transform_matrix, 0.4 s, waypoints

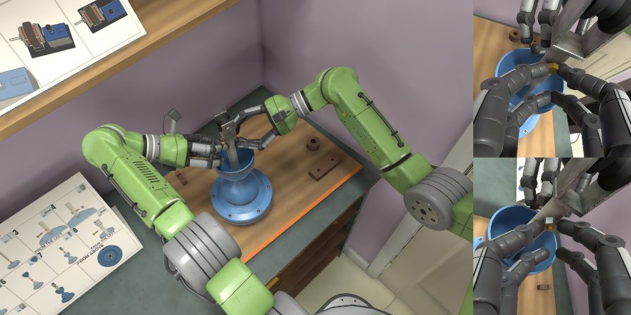R 561 -27 1159, 44 81 -38, 76 -11 64, 12, tips 18 -15 147, 18 13 146, -18 11 147, -18 -11 147. L 556 35 1159, -35 -79 -51, -89 12 44, 6, tips 17 11 146, 18 -11 146, -18 -6 145, -18 3 145. Base. Camera 130 231 1786, 50 -28 -82, -63 -77 -12
right matrix: -0.478 0.758 0.443 0.561 0.576 -0.110 0.810 -0.027 0.663 0.643 -0.384 1.159; gripper: 0.012; thumb: 0.018 -0.015 0.147; index: 0.018 0.013 0.146; middle: -0.018 0.011 0.147; ring: -0.018 -0.011 0.147
left matrix: 0.282 -0.892 -0.354 0.556 -0.607 0.120 -0.786 0.035 0.743 0.437 -0.507 1.159; gripper: 0.006; thumb: 0.017 0.011 0.146; index: 0.018 -0.011 0.146; middle: -0.018 -0.006 0.145; ring: -0.018 0.003 0.145
base: 0.000 0.000 0.000

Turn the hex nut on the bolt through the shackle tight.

right matrix: -0.452 0.784 0.426 0.560 0.569 -0.115 0.814 -0.026 0.687 0.610 -0.394 1.159; gripper: 0.000; thumb: 0.019 -0.007 0.143; index: 0.018 0.004 0.143; middle: -0.018 0.002 0.143; ring: -0.018 -0.002 0.143
left matrix: 0.262 -0.903 -0.341 0.556 -0.604 0.122 -0.788 0.034 0.752 0.412 -0.513 1.157; gripper: 0.000; thumb: 0.018 -0.018 0.128; index: 0.020 0.030 0.117; middle: -0.018 0.030 0.118; ring: -0.018 -0.034 0.116
